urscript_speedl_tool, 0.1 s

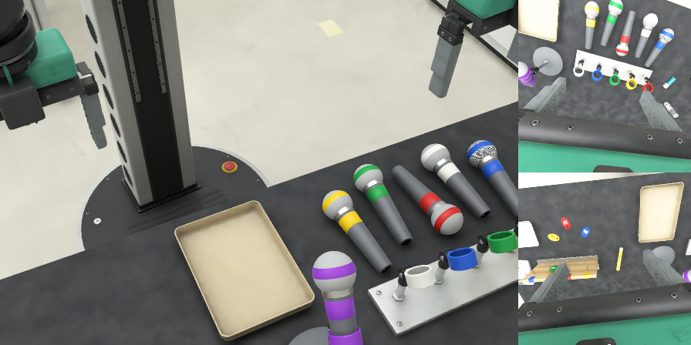R -219 423 406, 0 100 0, 87 0 49, 110. L 252 416 538, 0 100 0, 87 0 49, 110. Camera 784, 0 74 67, 100 0 0

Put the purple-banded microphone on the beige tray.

speedl(in_tool([-0.004, -0.003, 0.000, 0.00, 0.00, 0.00]), a=5) # right
rq_move(0) # right
speedl(in_tool([-0.005, -0.003, -0.001, 0.00, 0.00, 0.00]), a=5) # left
rq_move(0) # left
